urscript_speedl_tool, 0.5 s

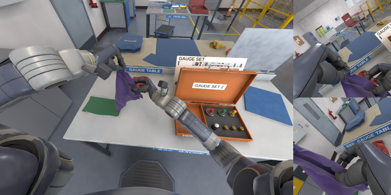R -72 368 360, -96 22 18, 19 0 98, 14, tips 15 32 124, 24 62 125, 6 62 125, -10 40 66, -21 39 60. L -99 244 344, 26 86 43, -27 50 -83, 0, tips 14 -43 124, 24 -48 125, 5 -50 124, -10 -43 56, -22 -42 51. Base. Head 5 52. Camera 607, 0 79 61, 100 0 0

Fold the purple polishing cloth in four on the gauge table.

speedl(in_tool([-0.006, 0.002, -0.001, 0.00, 0.00, 0.00]), a=5) # right
rq_move(217) # right
set_thumb([0.000, 0.000, 0.000]) # right
set_index([0.000, 0.000, 0.000]) # right
set_middle([0.000, 0.000, 0.000]) # right
set_ring([0.000, 0.000, 0.000]) # right
set_little([0.000, 0.000, 0.000]) # right
speedl(in_tool([0.000, 0.000, 0.000, 0.00, 0.00, 0.00]), a=5) # left
rq_move(255) # left
set_thumb([0.000, 0.000, 0.000]) # left
set_index([0.000, 0.000, 0.000]) # left
set_middle([0.000, 0.000, 0.000]) # left
set_ring([0.000, 0.000, 0.000]) # left
set_little([0.000, 0.000, 0.000]) # left
set_base([0.000, 0.000, 0.000])
set_head([0.00, 0.00])
